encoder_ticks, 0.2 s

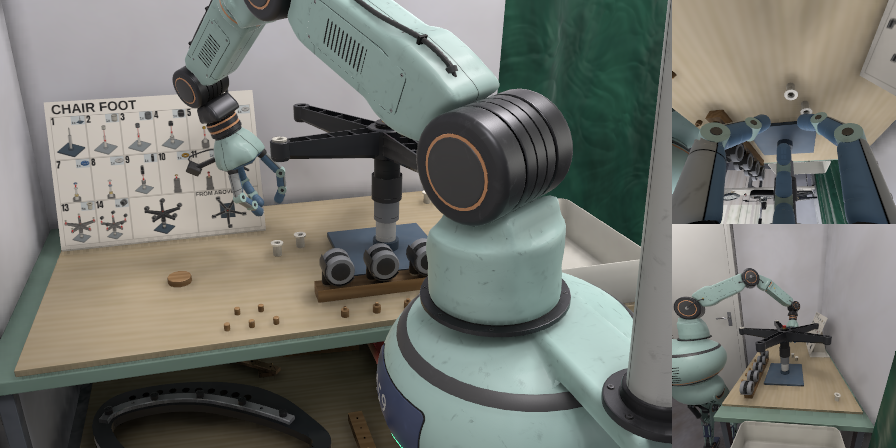R joints 65 56 70 -15 66 72, 163 -558 133, -38 6 -92, -60 -78 19, 36, tips 0 -26 146, 23 13 147, -23 13 146. Torso joints 310. Base. Camera 294 576 581, -21 -89 -40, -97 24 -2
2784,2680,2842,1874,2802,2868,36,0,-26,146,23,13,147,-23,13,146,310,0,0,2048

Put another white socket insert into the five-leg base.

2775,2750,2777,1847,2822,2886,36,0,-26,146,23,13,147,-23,13,146,310,0,0,2048
